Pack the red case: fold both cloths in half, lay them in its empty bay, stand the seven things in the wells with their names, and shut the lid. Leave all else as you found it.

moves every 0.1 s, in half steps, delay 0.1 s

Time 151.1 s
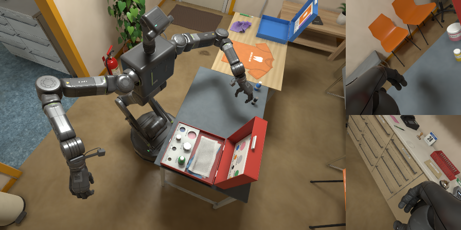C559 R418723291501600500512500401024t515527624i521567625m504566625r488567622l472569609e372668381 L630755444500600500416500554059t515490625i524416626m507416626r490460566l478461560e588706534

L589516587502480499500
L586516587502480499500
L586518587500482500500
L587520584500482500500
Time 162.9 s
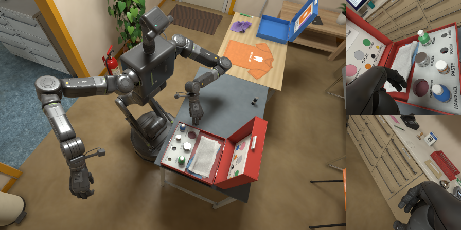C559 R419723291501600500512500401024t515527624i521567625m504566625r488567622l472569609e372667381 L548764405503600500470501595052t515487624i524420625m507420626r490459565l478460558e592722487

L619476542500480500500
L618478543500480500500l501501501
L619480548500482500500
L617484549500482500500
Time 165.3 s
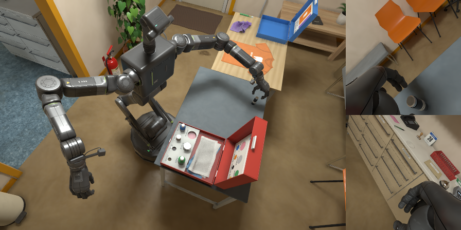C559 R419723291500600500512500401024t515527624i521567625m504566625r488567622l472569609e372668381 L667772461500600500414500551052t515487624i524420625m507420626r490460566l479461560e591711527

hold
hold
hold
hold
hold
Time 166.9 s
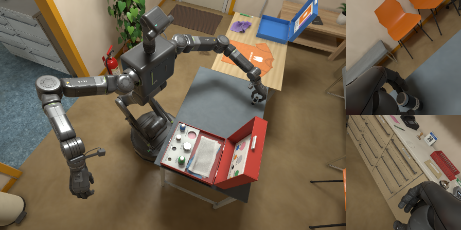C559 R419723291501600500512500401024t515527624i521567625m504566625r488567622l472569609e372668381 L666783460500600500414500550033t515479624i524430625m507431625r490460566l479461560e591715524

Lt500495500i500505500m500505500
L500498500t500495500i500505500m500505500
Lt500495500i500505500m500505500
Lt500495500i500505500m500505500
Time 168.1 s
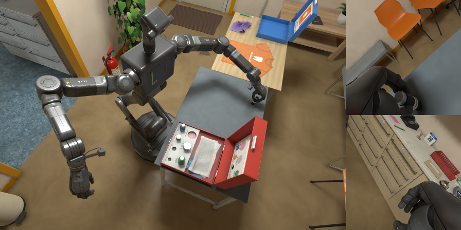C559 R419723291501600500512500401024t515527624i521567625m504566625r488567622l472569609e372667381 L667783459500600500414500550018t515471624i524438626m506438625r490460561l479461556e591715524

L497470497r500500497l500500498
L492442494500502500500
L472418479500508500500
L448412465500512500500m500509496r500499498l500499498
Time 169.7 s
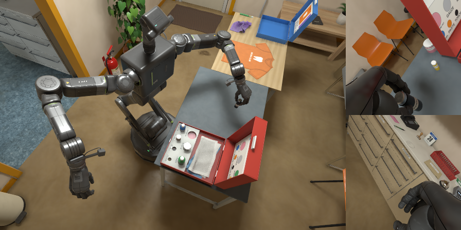C559 R418723291501600500512500401024t515527624i521567625m504566625r488567622l472569609e372668381 L612749425500600500436500577018t515471624i524438626m506438625r490458556l478459551e593706522

L396490435500516500500
L396494435500516503500
L396496435500516503500
L396500435500514503500e509508413
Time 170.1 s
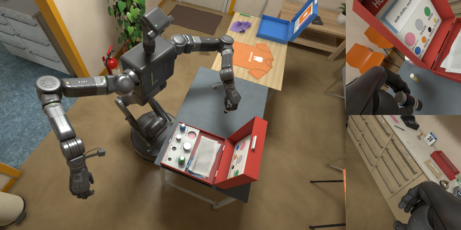C559 R418723291501600500512500401024t515527624i521567625m504566625r488567622l472569609e372668381 L592747413500600500444500583018t515471624i524438626m506438625r490458556l478459551e596707508

L396504435500516500500e504506404
L396506435500516500500e499510400
L397510437500516500500e493514400
L396512435498516501500e486516398
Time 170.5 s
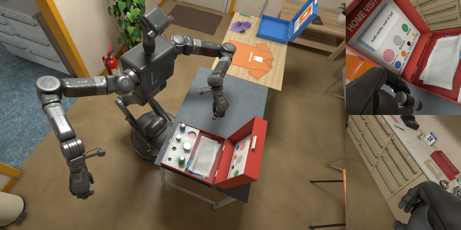C559 R418724291501600500512500401024t515527624i521567625m504566625r488567622l472569609e372668381 L571748400500600500453500588018t515471624i524438626m506438625r490458556l478459551e596709490

L399516436498516501500e478518397
L399518436498516501500e472516396
L399520436500518500500
L399524436500518500500
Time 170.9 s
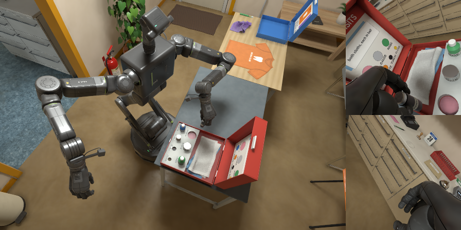C559 R418723291500600500512500401024t515527624i521567625m504566625r488567622l472569609e372668381 L551751388500600500462500593018t515471624i524438626m506438625r490458556l478459551e591712470

L400526434498518501500
L401532436498518501500
L404534436498520501500e442518416
L405540438500520500500e437516420
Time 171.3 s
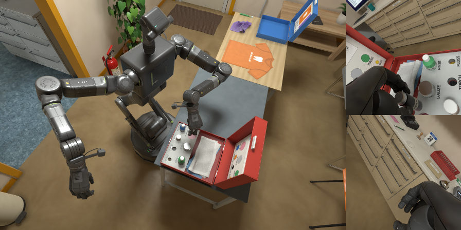C559 R418723291501600500512500401024t515527624i521567625m504566625r488567622l472569609e372668381 L532757375500600500474500597018t515471624i524438626m506438625r490458556l478459551e581717453

L415544443499518498500e439518431
L427548451497516500500
L448548465498512501500t503483495i498511496r500499499
L468546480
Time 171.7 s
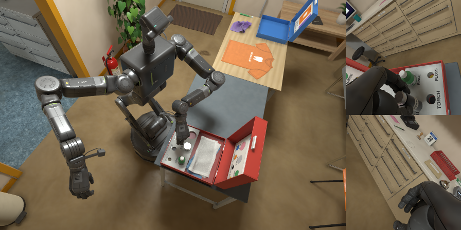C559 R418724291501600500512500401024t515527624i521567625m504566625r488567622l472569609e372667381 L516766364500600500486500599018t515471624i524438626m506438625r490458556l478459551e571721443

L487530490
hold
hold
hold
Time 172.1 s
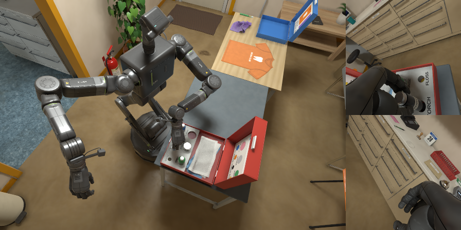C559 R418723291501600500512500401024t515527624i521567625m504566625r488567622l472569609e372667381 L513771362500600500487500599017t516471624i524439625m506439625r490457556l478459551e568723442

hold
hold
L503496503
hold
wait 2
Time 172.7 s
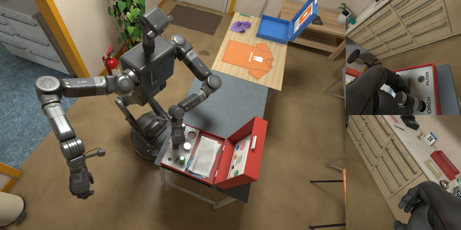C559 R418723291501600500512500401024t515527624i521567625m504566625r488567622l472569609e372667381 L513771363500600500487500599017t516471624i524439625m506439625r490457556l478459551e569723442

L501510502496502498500
L501524502493502498500
L501536504
L503538503
L501536502t501482495m500508497
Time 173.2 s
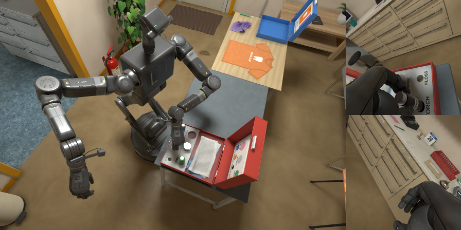C559 R418723291501600500512500401024t515527624i521567625m504566625r488567622l472569609e372667381 L513776363501600497488503599017t516471624i524439625m506439625r490457556l478459551e568727443

L501532502e493512498
L501520502
hold
hold
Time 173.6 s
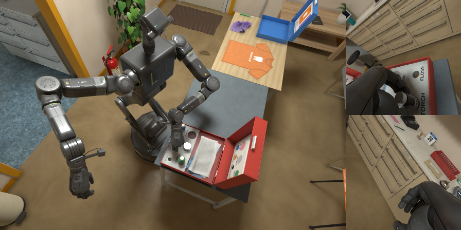C559 R418724291501600500512500401024t515527624i521567625m504566625r488567622l472569609e372668381 L513781363501600497488503599018t515472625i524439625m507439625r490457556l478459551e568729444

hold
L501496502t502486497i499508498m500506498
Lt501495499i500503499m500502499
Lt500501500i500499500m500499500
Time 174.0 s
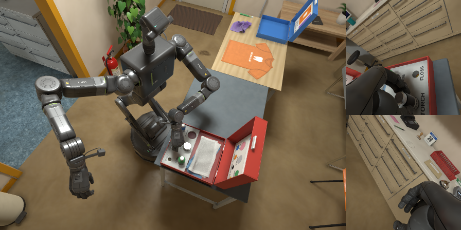C559 R418723291501600500512500401024t515527624i521567625m504566625r488567622l472569609e372668381 L513781363501600497488503599018t515472625i524439626m507438625r490457556l478459551e568729444

Lt500501500i499499500m500499500
Lt500502500i499498500m500498500
L503492500t500502500i500498500m500498500
L503470500t500505500i500493500m500493500r500501501l500501501
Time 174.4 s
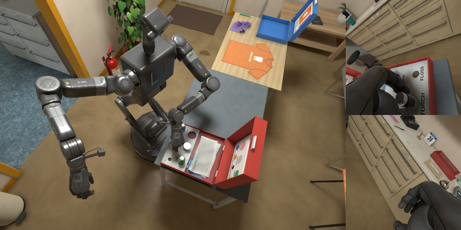C559 R418723291501600500512500401024t515527624i521567625m504566625r488567622l472569609e372668381 L513781363501600497488503599023t515474625i523437626m507436626r490457556l478459551e568728444

L504446502t500508500i500489500m500490500r500501502l501503503
L512432506500498500500t500505500i500491500r500500505l500501504
L526434513500494500500r500501504l500501503
L556442524500490500500r500501507l500500505e537464524
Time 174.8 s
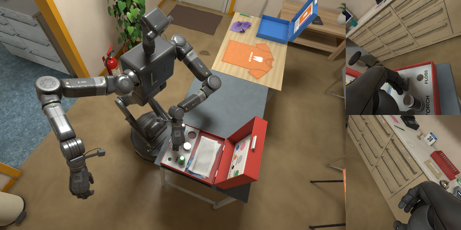C559 R418723291501600500512500401024t515527624i521567625m504566625r488567622l472569609e372668381 L514771363501600497487503599039t515481625i524426626m507427626r490458559l478460554e571724444

L584450537501486502500
L605458546501482502500r500501504l501500504
L609464548500482500500
L612470548502482499500r500500501e552476571
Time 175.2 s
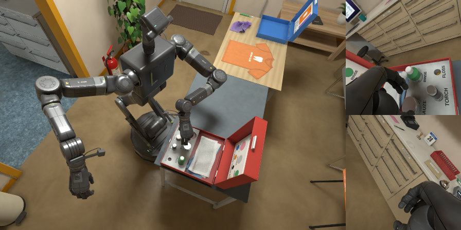C559 R419723291501600500512500401024t515527624i521567625m504566625r488567622l472569609e372667381 L530762370500600497478503597040t515481625i524426626m507426626r490460565l479461559e581719455

L612474548502482499500e548474575
L612478548501482502500e542478577
L612480548501482502500e537482581
L613486547501482502500e532484577
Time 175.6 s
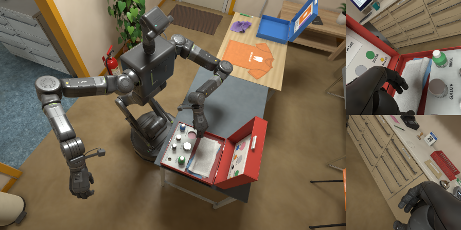C559 R418723291501600500512500401024t515527624i521567625m504566625r488567622l472569609e372667381 L551757379501600498466502594040t515481625i524426626m507426626r490460566l479461560e590714470

L616488547502482499500
L618496546502482499500
L618502543500484500500
L617510539501484502500
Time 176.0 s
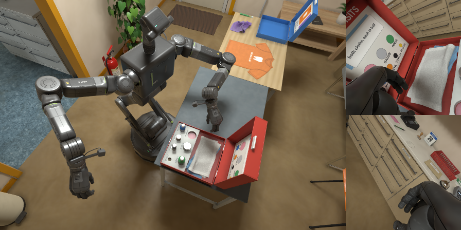C559 R419723291501600500512500401024t515527624i521567625m504566625r488567622l472569609e372668381 L573756388501600499455502589040t515481625i524426626m507426626r490460566l479461560e595712485

L617518533501484502500e507494556
L617528526501486502500
L618536515500488500500
L612546499500488500500
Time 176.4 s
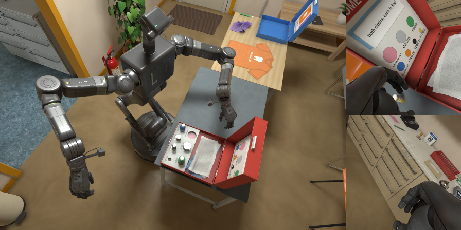C559 R418723291501600500512500401024t515527624i521567625m504566625r488567622l472569609e372668381 L595760393500600499447501585040t515481625i524426626m507426626r490460566l479461560e596712493

L609552481502490499500
L593556468502492499500
L575558465500494500500
L550554470500496500500
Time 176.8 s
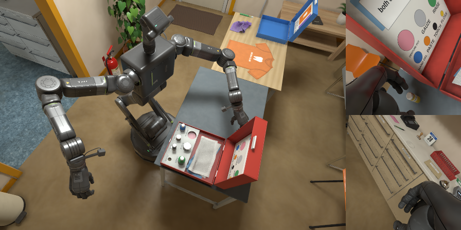C559 R419723291501600500512500401024t515527624i521567625m504566625r488567622l472569609e372668381 L614770390500600500442500581040t515481625i524425626m507426626r490460566l479461560e594716487

L530550480500496500500e491516466
L512532490
hold
hold
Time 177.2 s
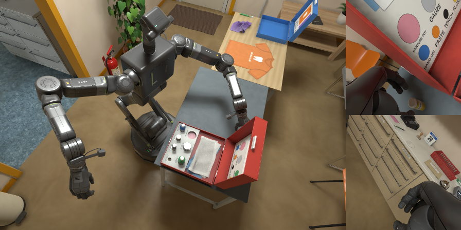C559 R419724291500600500512500401024t515527624i521567625m504566625r488567622l472569609e372668381 L620778386499600501440499580040t515481625i524425626m507426626r490460566l479461560e593719483

hold
hold
L500520503t500496500i500504500m500504500
L498542504t500493500i500506500m500506500
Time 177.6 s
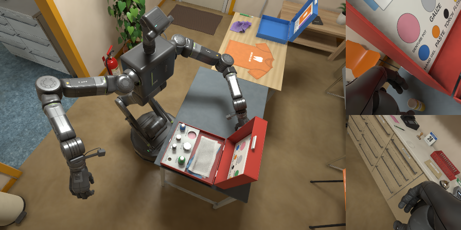C559 R419723291501600500512500401024t515527624i521567625m504566625r488567622l472569609e372668381 L620778386500600500440500580040t515481625i524426626m507426626r490460566l479461560e593719483

L498554504i500506500
L500546503t500494500i500506500m500506500
L501526502t500494500i500506500m500506500
Lt500494500i500506500m500506500
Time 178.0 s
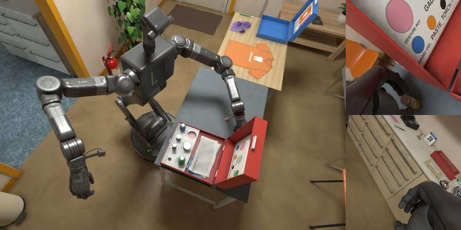C559 R419723291501600500512500401024t515527624i521567625m504566625r488567622l472569609e372668381 L620787386499600500440499580024t515473625i524433626m507434626r490460566l479461560e591723482

Lt500494500i500507500m500506500
Lt500494500i500507500m500506500
Lt500497499i500502499m500502499
L501500502t501490497i499503498m499503498r500500499l500500499
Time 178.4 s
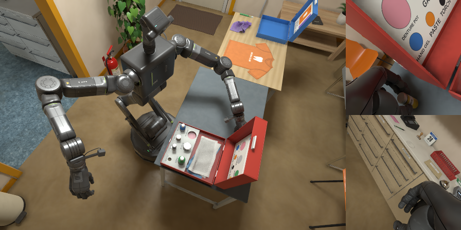C559 R419723291501600500512500401024t515527624i521567625m504566625r488567622l472569609e372668381 L620788386500600500440500580015t515469626i524440626m507439626r490460566l479461560e591723482

Lt502484494i498506497m499506496r500500497l500500497
Lt502481493i498509497m499508496l501500497
Lr500500497
Li499510497m500508497r500500497l501499498
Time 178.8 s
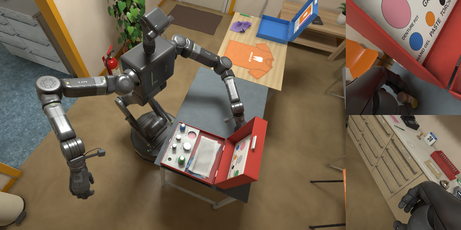C559 R419723291501600500512500401024t515527624i521567625m504566625r488567622l472569609e372668381 L620788386500600500440500580012t515467624i524439625m506439625r490460563l479461557e591723482

Ll500500498
L500494503r500500497l500500498
L495476507500502500500r500500497l500500498
L486454511
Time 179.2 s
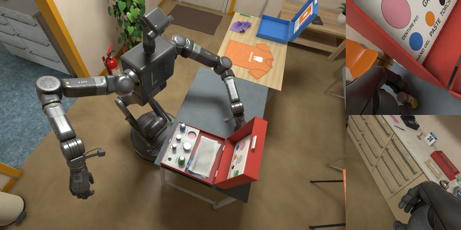C559 R419724291501600500512500401024t515527624i521567625m504566625r488567622l472569609e372668381 L619787387500600500440499580012t515467624i524439625m506439625r490460560l479461554e591723483

L468432521499506498500r500499498l500499498
L447422533500510500500e518464550
L428416535500514500500e516460551
L416418530501516502500t502483495r499499498l500499499e513462541
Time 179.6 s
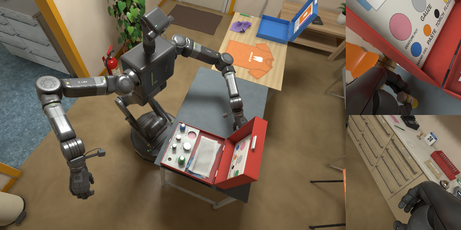C559 R419724291501600500512500401024t515527624i521567625m504566625r488567622l472569609e372668381 L612775391500600500444500583012t515467624i525439625m506439625r490459558l479459552e594717491

L405428516501516502500e508470522
L397438504500518503500
L390448489500520503500r500498499
L389460477501520502500
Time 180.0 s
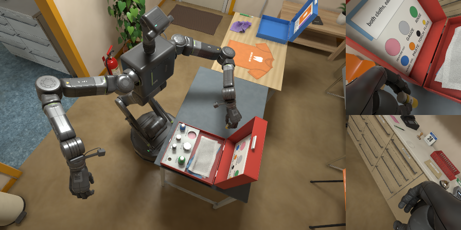C559 R418723291501600500512500401024t515527624i521567625m504566625r488567622l472569609e372667381 L594761393500600500453501588012t515467624i524440625m506439625r490458556l478459551e595712493

L388470467500520500500
L388478460500520500500e493496434
L388486454501520502500e488498425
L391492449501522502500e482500417
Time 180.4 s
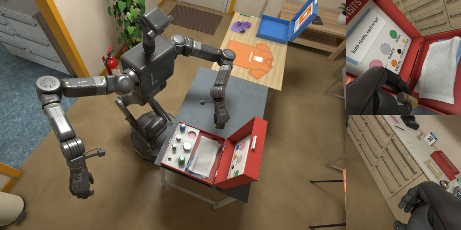C559 R418724291501600500512500401024t515527624i521567625m504566625r488567622l472569609e372668381 L572756387500600500465500594012t515467624i524440625m506439625r490457556l478459551e594712481

L393498445498522501500e476504414
L395502441498522501500
L394506439500522500500
L397506437500522500500
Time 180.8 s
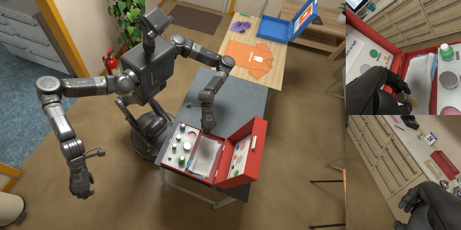C559 R418724291500600500512500401024t515527624i521567625m504566625r488567622l472569609e372668381 L551756376500600500479500598012t515467624i524440625m506439625r490457556l478459551e589713465

L400512437500522500500
L401514436498522501500e445506416
L403518435498522501500
L404522433498524501500
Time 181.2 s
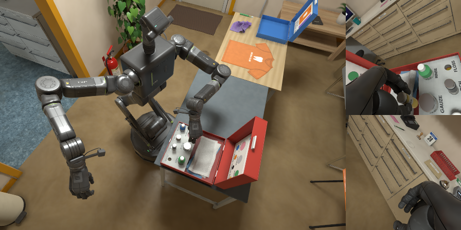C559 R418723291501600500512500401024t515527624i521567625m504566625r488567622l472569609e372667381 L531759364500600501494499600012t515467624i524440625m506439625r490457556l478459551e578714448

L407530434498522501500
L410536434498522501500
L423546444498518501500
L439552454498516501500t503483494e438518455
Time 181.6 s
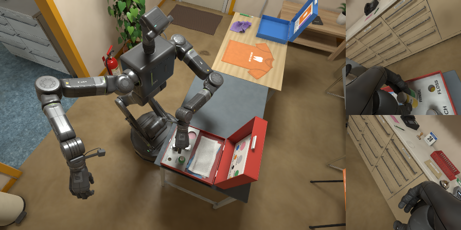C559 R418724291501600500512500401024t515527624i521567625m504566625r488567622l472569609e372667381 L513765351500600501509499600012t515467624i524440625m506439625r490457556l478459551e564718436

L462554472499510498500
L480548485499506498500
L493530495
hold
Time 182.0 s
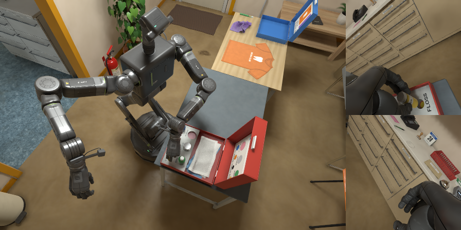C559 R418723291501600500512500401024t515527624i521567625m504566625r488567622l472569609e372667381 L506775345500600501516499599012t515467624i525439626m506439625r490457556l478459551e558722432

L503500500i497510496
hold
hold
L503506503496500501500
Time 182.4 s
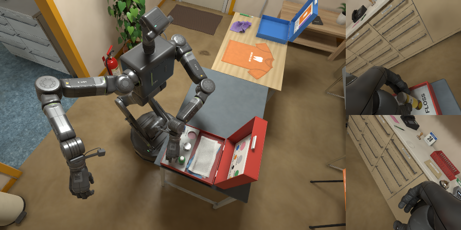C559 R418723291501600500512500401024t515527624i521567625m504566625r488567622l472569609e372667381 L506776345500600500516500599012t515467624i523439625m506440625r490457556l478459551e558722432

L504516505494500502500
L504524505491500502500
L502526506493500503500
L501528504
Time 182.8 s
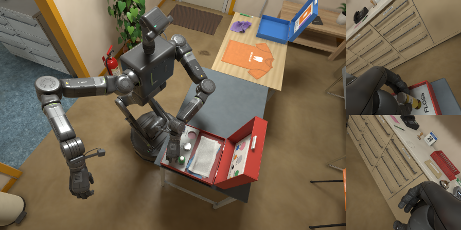C559 R418723291501600500512500401024t515527624i521567625m504566625r488567622l472569609e372667381 L506779345499600496516504599012t515467624i523439625m506440625r490457556l478459551e559726435

L503530503
L503528500
L503524500499500498500e487522503
L501516502
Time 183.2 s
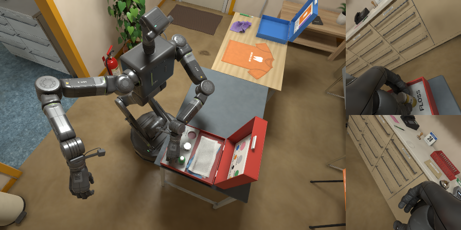C559 R418723291501600500512500401024t515527624i521567625m504566625r488567622l472569609e372667381 L506785346498600495515505599012t515467624i523439625m506440625r490457556l478459551e558729436

hold
hold
hold
L500496500t501491498i499505499m500504499
Lt501500500i500501500m500501500
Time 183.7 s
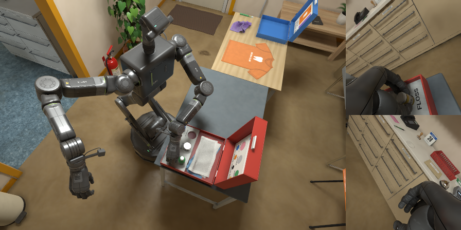C559 R418723291501600500512500401024t515527624i521567625m504566625r488567622l472569609e372667381 L506786346499600495516506599013t515467624i523439625m506439625r490457556l478459551e557730436

Lt500501500i500499500m500499500
Lt500501500i500498500m500498500
Lt500501500i500498500m500497500
L501492502t500502500i500497500m500497500
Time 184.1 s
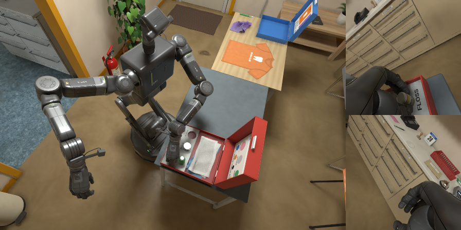C559 R418723291501600500512500401024t515527624i521567625m504566625r488567622l472569609e372667381 L506786346499600495516506599017t515469625i523437626m506437626r490457556l478459551e557730436

L503468503t500508500i500492500m500492500r500502504l500501502
L504438502t500512500i500488500m500488500r500501503l501502505
L514408499500496500500i500491500r500502507l500501504
L527392496498490501500r500500504
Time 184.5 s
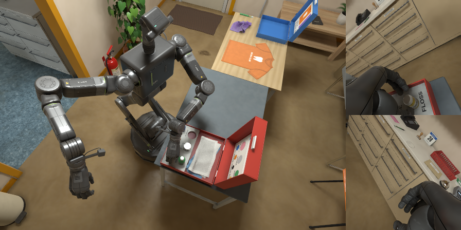C559 R418723291501600500512500401024t515527624i521567625m504566625r488567622l472569609e372667381 L507776346499600494515506599039t515480625i523426626m506426626r490458560l478460555e559726435

L546388493498482501500r500500504l500500502e529436494
L563392492496476501500r500500502e536418497
L576398492496474498500r500500502e537410501
L582400493494472499500l500500502e535406508
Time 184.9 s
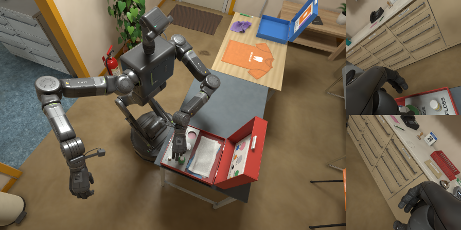C559 R418724291501600500512500401024t515527624i521567625m504566625r488567622l472569609e372668381 L517756344500600492501508600042t515482625i523425626m506424626r490459564l478460557e566712435

L579400495496474501500r500501501e529414510
L578398498496476501500r500501501e527418517
L578400501497478500500r500501501l501500501e522420518
L577398502496480498500e519422520
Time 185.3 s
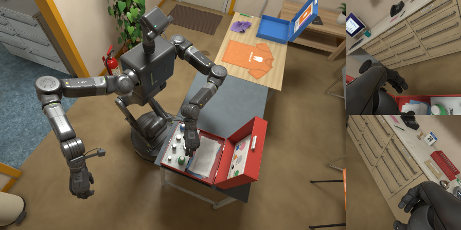C559 R419723291501600500512500401024t515527624i521567625m504566625r488567622l472569609e372667381 L532736343501599489485511598042t515482625i523425626m506424626r490460565l478460559e572696439

L578400504496480498500l501501501e514436517
L578398504496480498500e512446521
L581398504496480498500e507452515
L582402503494478499500e505454516
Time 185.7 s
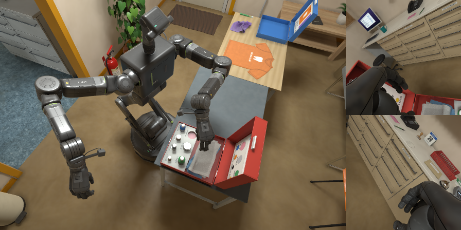C559 R419723291501600500512500401024t515527624i521567625m504566625r488567622l472569609e372667381 L547717343504599486472514595042t515482625i523425626m506424626r490460566l479461560e575685443

L585412503496478498500e502458512
L592412500495476497500e497454513
L600424499495472497500
L606434494495470497500
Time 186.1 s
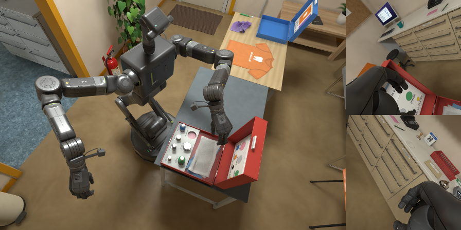C559 R419724291500600500512500401024t515527624i521567625m504566625r488567622l472569609e372668381 L564701343507598484457518589042t515482625i523425626m506424626r490460566l479461560e576677445

L612450489495466497500
L617468485495462497500
L617486482496462495500
L609498481496464495500
